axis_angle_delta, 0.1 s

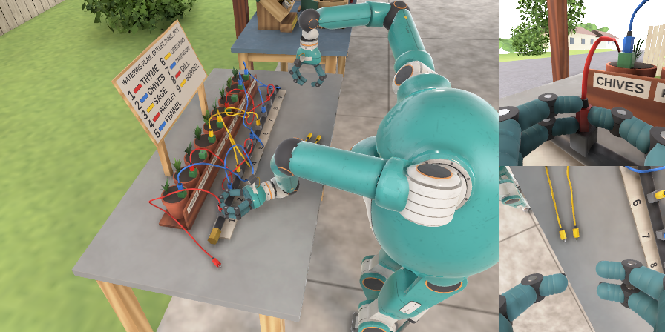R 370 -423 225, 1 1 -100, 94 -35 0, 26, tips 0 -22 129, 12 21 131, -12 21 130. L 569 80 67, 81 59 -1, 58 -81 -5, 6, tips 0 14 130, 12 -8 130, -12 -10 130. Base. Camera 198 842 933, 25 -72 -65, -96 -25 -8

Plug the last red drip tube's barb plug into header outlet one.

right position: 0.0 0.0 0.0; gripper: 2.6; thumb: 0.0 0.0 0.0; index: 0.0 0.0 0.0; middle: 0.0 0.1 0.0
left position: 0.0 0.0 0.0; rotation: -0.10 -1.00 -0.01 0.1; gripper: 0.0; thumb: 0.0 -0.3 -0.2; index: 0.0 0.3 -0.1; middle: 0.0 0.3 -0.1
base: 0.0 0.0 0.0
